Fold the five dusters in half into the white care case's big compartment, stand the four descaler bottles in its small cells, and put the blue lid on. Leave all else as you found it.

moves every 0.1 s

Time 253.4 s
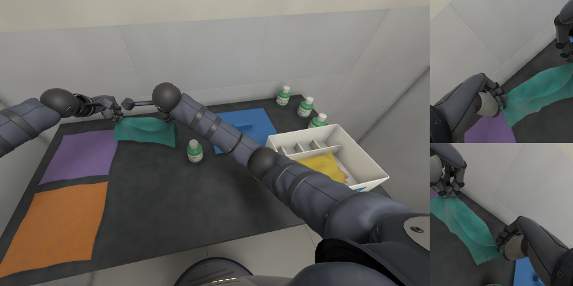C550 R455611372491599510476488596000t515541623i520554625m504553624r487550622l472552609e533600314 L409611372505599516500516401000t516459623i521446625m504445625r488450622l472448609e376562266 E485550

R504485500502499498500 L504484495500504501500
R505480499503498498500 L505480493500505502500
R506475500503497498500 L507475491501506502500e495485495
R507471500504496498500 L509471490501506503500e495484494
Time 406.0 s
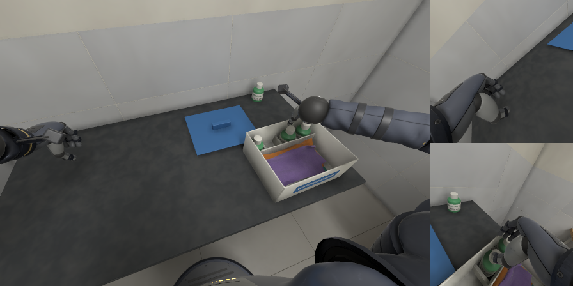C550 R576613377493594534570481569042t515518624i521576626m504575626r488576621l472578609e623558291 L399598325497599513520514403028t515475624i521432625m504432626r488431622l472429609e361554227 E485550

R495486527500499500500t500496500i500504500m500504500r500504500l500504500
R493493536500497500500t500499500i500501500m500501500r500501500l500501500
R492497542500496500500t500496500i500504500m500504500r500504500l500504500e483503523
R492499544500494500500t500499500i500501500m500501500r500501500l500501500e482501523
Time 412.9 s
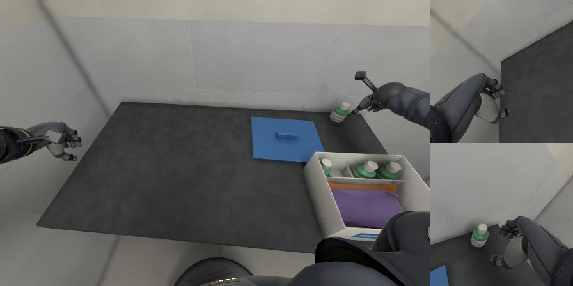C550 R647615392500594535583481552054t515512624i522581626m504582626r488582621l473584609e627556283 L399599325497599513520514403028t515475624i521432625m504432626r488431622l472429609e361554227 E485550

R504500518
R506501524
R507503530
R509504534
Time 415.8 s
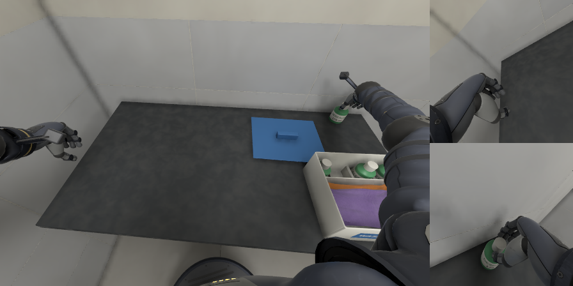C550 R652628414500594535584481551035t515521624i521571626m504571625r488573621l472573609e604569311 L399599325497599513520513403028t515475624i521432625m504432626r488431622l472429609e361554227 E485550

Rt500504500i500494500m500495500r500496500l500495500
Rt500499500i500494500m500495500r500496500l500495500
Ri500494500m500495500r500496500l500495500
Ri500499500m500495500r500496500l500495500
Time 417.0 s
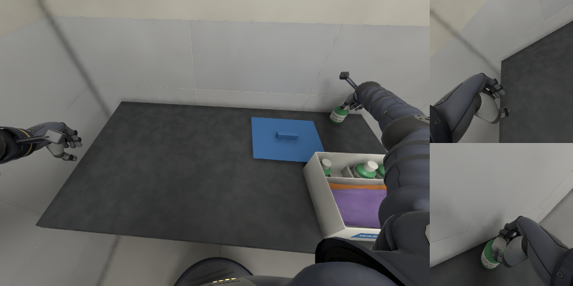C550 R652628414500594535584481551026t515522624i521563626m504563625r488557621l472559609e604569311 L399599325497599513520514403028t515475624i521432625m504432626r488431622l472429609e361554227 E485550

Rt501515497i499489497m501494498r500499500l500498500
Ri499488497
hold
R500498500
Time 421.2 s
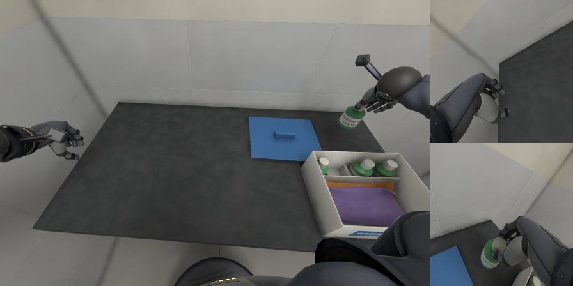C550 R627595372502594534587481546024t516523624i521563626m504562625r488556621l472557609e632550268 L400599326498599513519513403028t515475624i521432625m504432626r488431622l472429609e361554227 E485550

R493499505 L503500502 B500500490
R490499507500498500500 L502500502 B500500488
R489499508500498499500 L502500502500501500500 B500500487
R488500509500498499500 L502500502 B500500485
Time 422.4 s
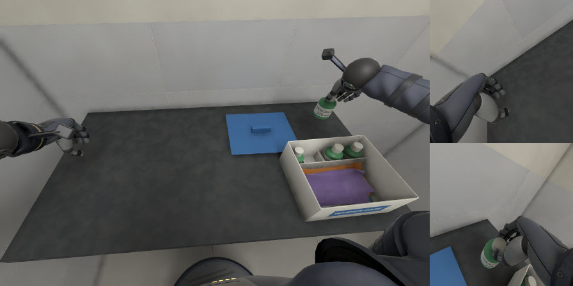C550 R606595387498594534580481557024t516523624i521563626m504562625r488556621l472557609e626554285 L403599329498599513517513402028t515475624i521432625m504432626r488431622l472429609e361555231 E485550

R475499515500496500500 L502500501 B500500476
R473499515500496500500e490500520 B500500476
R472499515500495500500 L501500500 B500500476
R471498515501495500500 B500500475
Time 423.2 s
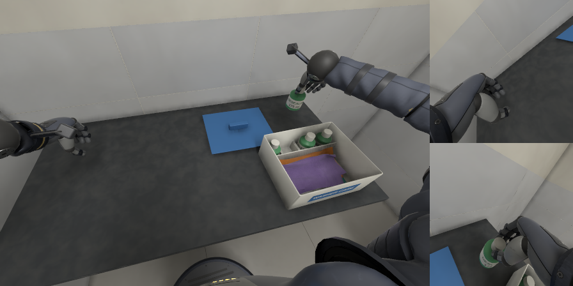C550 R582596400494594533571481567024t517523625i522563626m504561626r488556621l472557609e616556301 L404599330498599513516513402028t515475624i521432625m504432626r488431622l472429609e362555231 E485550

R468499513500495500500 B500500475
R468499512501495500500 B500500475
R468499511501495500500t501522494 B500500476
R469499511500495501500 B500500476
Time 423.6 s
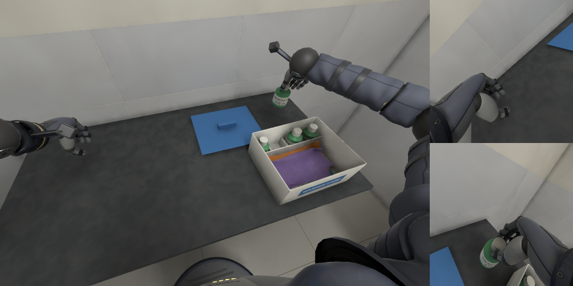C550 R568596405491594533566481573024t517523625i522563626m504561626r488556621l472557609e609558309 L404599330498599513516513402028t515475624i521432625m504432626r488431622l472429609e362555232 E485550

R468499510500495500500e482498517 L499499499 B500500477
R469499509500496500500 B500500477
R469498508500496500500 L498500498 B500500479
R471498508500495500500 L498499498 B500500479
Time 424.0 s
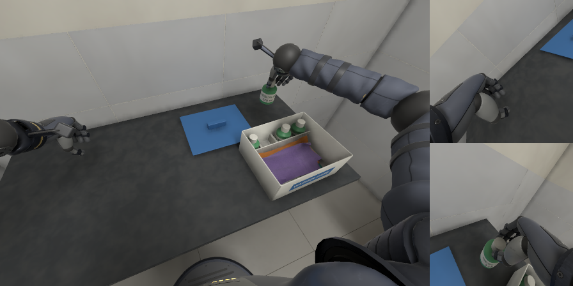C550 R557595409489594532562481576024t516523625i522563626m504561626r488556621l472557609e602557315 L404598329498599513516513402028t515475624i521432625m504432626r488431622l472429609e362554232 E485550

R471499507501495500500 L498500498 B500500480
R473500506501496500500 L499500498500499500500 B500500481
R474500506500496500500 L499500498 B500500483
R475499506500496500500 L498500498 B500500484
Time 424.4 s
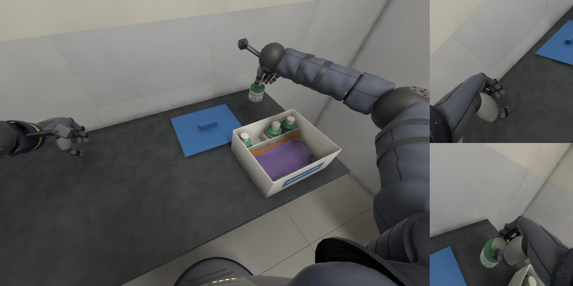C550 R543595412487594532556481581024t516523625i522563626m504561626r488556621l472557609e594558320 L403598329498599513517513402028t515475624i521432625m504432626r488431622l472429609e361554231 E485550

R475498504500497501500 L497500497 B500500485
R478498503500497500500 L498499497 B500500486
R480499503500497500500 L498499497500499500500 B500500488
R482499503500497500500e488497506 L498500498 B500500489
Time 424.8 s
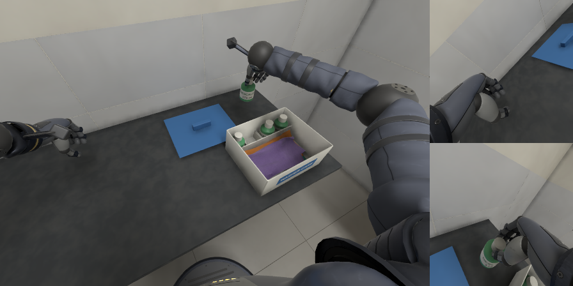C550 R535595414486594531553481583024t516523625i522563626m504561626r488556621l472557609e589559323 L402598328498599513518513402028t515475624i521432625m504432626r488431622l472429609e361554230 E485550

R483499502500497500500 L497500498 B500500491
R485499502501498500500 L497500497500499500500 B500500492
R487500501500498500500 L497500496 B500500494
R489499501 L497500497 B500500495
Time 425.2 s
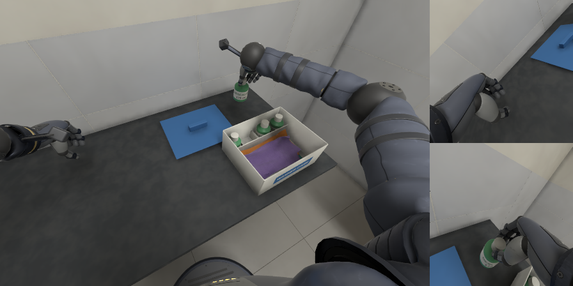C550 R528596415484594530550481585024t516523625i522563626m504561626r488556621l472557609e584559325 L401599327497599513519513403028t515475624i521432625m504432626r488431622l472429609e361554229 E485550

R491498500500499500500 L497500497
R493499500501499500500 L497500497500499500500
R495499500 L497499497
R496499500500499500500 L498499497
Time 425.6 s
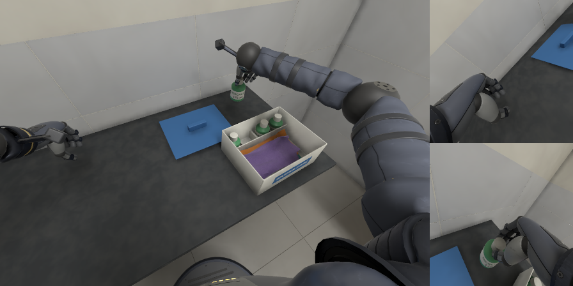C550 R525596415484594531549480585024t516523625i522563626m504561626r488556621l472557609e582559326 L399599326497599513520513403028t515475624i521432625m504432626r488431622l472429609e361554227 E485550

R497499500 L499500498
hold
hold
hold
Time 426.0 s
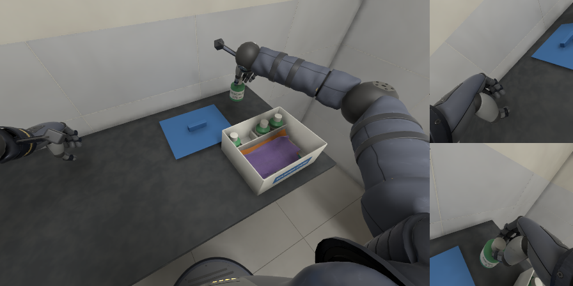C550 R524595415484594530548481585024t516523625i522563626m504561626r488556621l472557609e582559326 L399599325497599513520513403028t515475624i521432625m504432626r488431622l472429609e361554227 E485550

R501498494
R503497487500501500500
R505497480500502500500
R506496475500503500500
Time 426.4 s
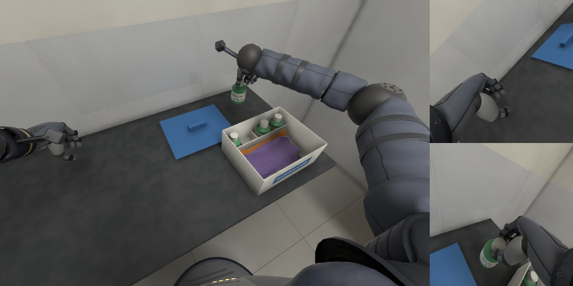C550 R526595409484594531550480585024t516523625i522563626m504561626r488556621l472557609e585559324 L399599325497599513520513403028t515475624i521432625m504432626r488431622l472429609e361554227 E485550

R507496468500503501500
R508497463500504501500
R509498461500504500500t501521494m501495497e521497489
R510499460499503500500
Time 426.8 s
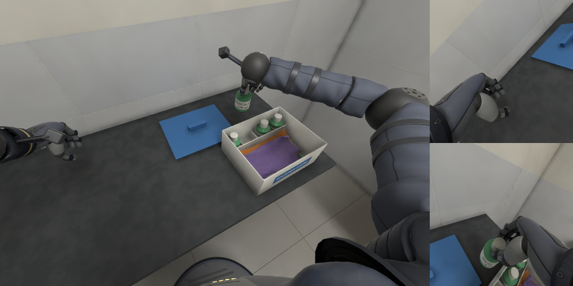C550 R529594394485594532554480582024t516523625i522563626m504561626r488556621l472557609e593559320 L399599325497599513520513403028t515475624i521432625m504432626r488431622l472429609e361554227 E485550

R511501460499503500500
R511503461499503500500
R509504466
R508505473500502500500
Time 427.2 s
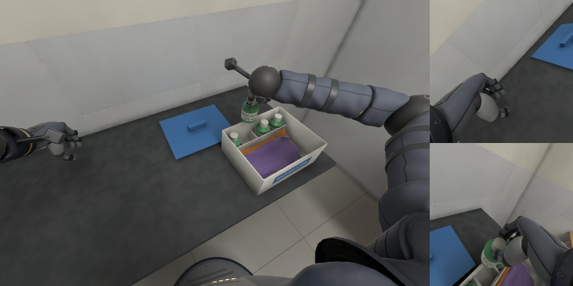C550 R533595379486594532557481580024t516523625i522563626m504562625r488556621l472557609e601560315 L399599325497599513520513403028t515475624i521432625m504432626r488431622l472429609e361554227 E485550

R506505480
R504504485e507498495
R502501492
hold
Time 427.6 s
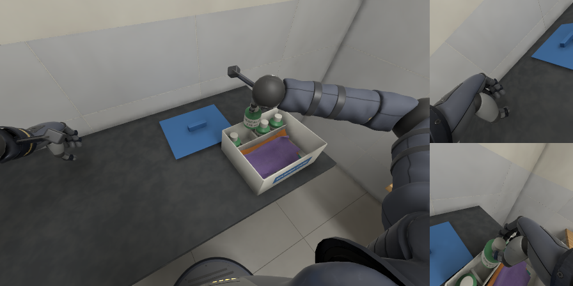C550 R535597373487594533558481579024t515523625i522563626m504562625r488556621l472557609e604560313 L399599325497599513520513403028t515475624i521432625m504432626r488431622l472429609e361554227 E485550

R500500500
hold
hold
hold
R500499499
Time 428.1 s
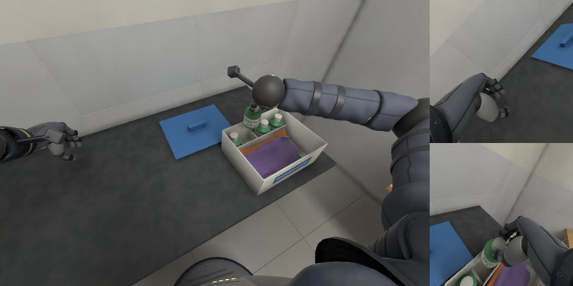C550 R535597374487594532558481579024t515523625i522563626m504562625r488556621l472557609e604560313 L399599325497599513520513403028t515475624i521432625m504432626r488431622l472429609e361554227 E485550

R501499499
hold
hold
hold
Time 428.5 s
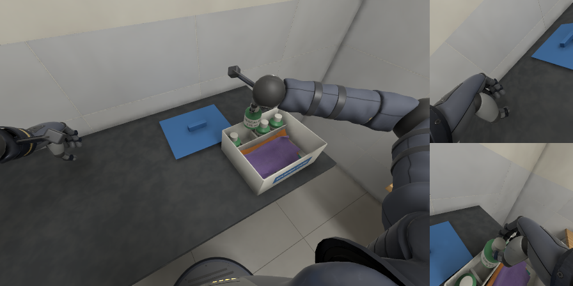C550 R535597373487594532558481579024t515523625i522563626m504562625r488556621l472557609e604560313 L399599325497599513520513403028t515475624i521432625m504432626r488431622l472429609e361554227 E485550

R499502499
R499505499499501499500
R500509499t503522494i498484494m500495499
R500512500
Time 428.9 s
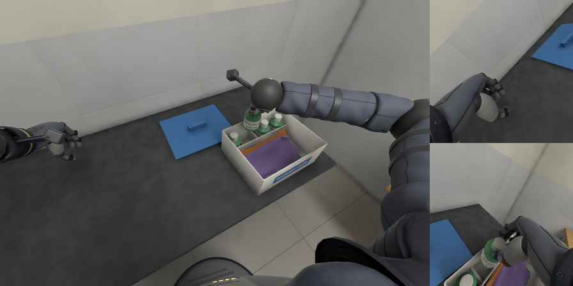C550 R535599373488594532558481579025t516523625i522563626m504562626r488556621l472557609e603561313 L399599325497599513520513403028t515475624i521432625m504432626r488431622l472429609e361554227 E485550

R500514500
R500515499
R500514499
R500513499
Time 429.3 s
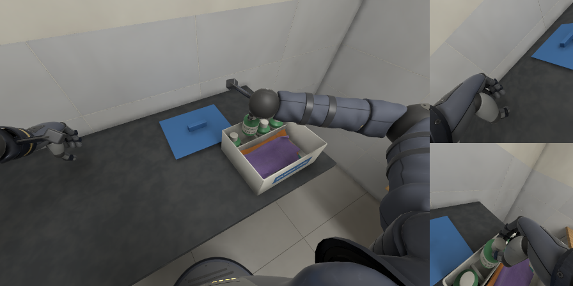C550 R535606373488594532558481579024t516523625i520563626m504561626r488556621l472557609e603564313 L399599325497599513520513403028t515475624i521432625m504432626r488431622l472429609e361554227 E485550

R500511500
R500508500
R500504499
hold
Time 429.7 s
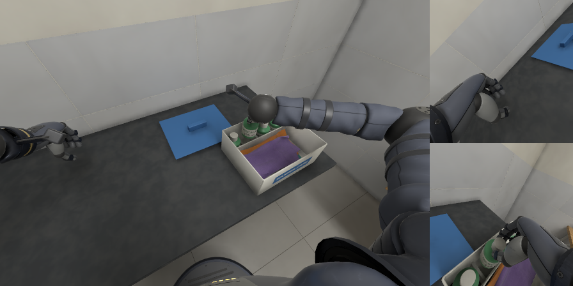C550 R535610373488594532558481579024t516523625i520563626m504561626r488556621l472557609e603565313 L399599325497599513520513403028t515475624i521432625m504432626r488431622l472429609e361554227 E485550

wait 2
Rt501522494i499485495
hold
R500502500
R500504500
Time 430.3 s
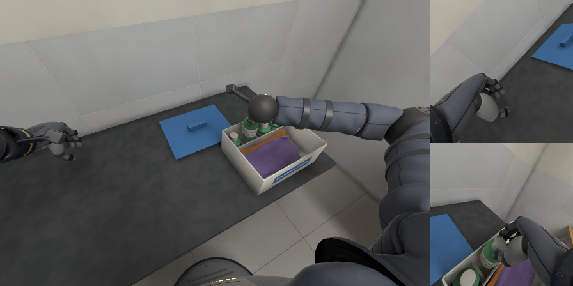C550 R535610373488594532559481579025t516523625i520563626m504561626r488556621l472557609e603566313 L399599325497599513520513403028t515475624i521432625m504432626r488431622l472429609e361554227 E485550

R500505500500499501500
R500505501501499501500
R501505500
R500506500
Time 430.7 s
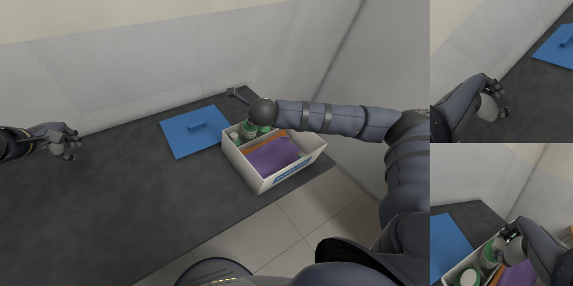C550 R535612373487594532558481579025t516523625i520563626m504561626r488556621l472557609e603567312 L399599325497599513520513403028t515475624i521432625m504432626r488431622l472429609e361554227 E485550

R500505500
R500505500e499498501
R500505499
R500505499
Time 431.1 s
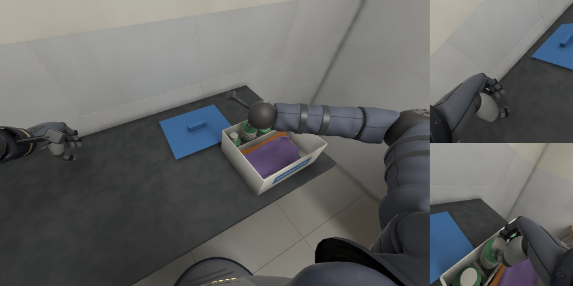C550 R535615374487594532558481579025t516523625i520563626m504561626r488556621l472557609e603567312 L399599325497599513520513403028t515475624i521432625m504432626r488431622l472429609e361554227 E485550

R500505499t500521494i500485495
R500505500
R500505500
R500505500
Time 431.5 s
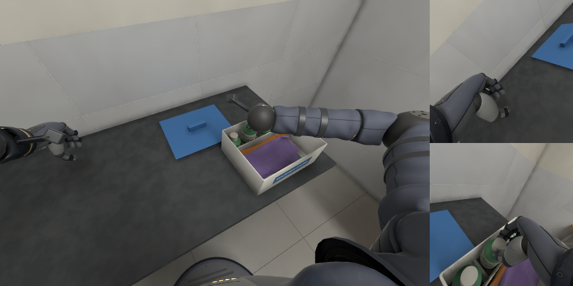C550 R535618374487594532558481579025t515523624i520563626m504562626r488556621l472557609e603568312 L399599325497599513520513403028t515475624i521432625m504432626r488431622l472429609e361554227 E485550

R500505499
R500505499
R500505500
R500505500
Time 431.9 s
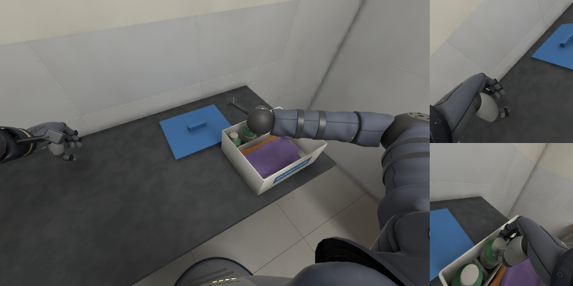C550 R535620373487594532558481579025t514523624i520563626m504562626r488556621l472557609e603569312 L399599325497599513520513403028t515475624i521432625m504432626r488431622l472429609e361554227 E485550

R500505500
R500505500
R500505499
R500505499
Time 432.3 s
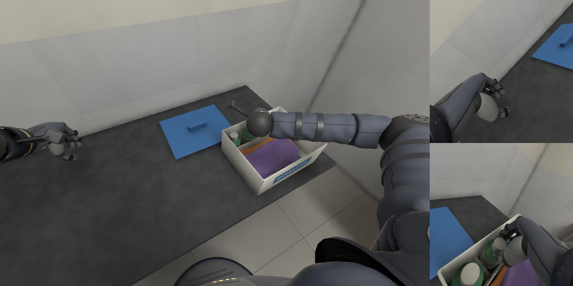C550 R535623374487594532558481579025t514523624i520563626m504562626r488556621l472557609e602570312 L399599325497599513520513403028t515475624i521432625m504432626r488431622l472429609e361554227 E485550

R500505500
R500505500
R500505500
R500504500t503521495m501495498
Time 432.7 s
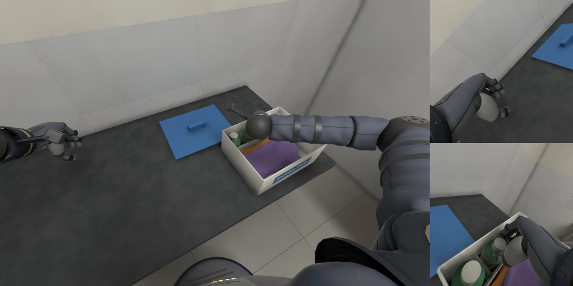C550 R535625374487594532558481579025t514523624i520563626m504562626r488556621l472557609e602571312 L399599325497599513520513403028t515475624i521432625m504432626r488431622l472429609e361554227 E485550

R500504499
R500504499
R500503499
R500502500
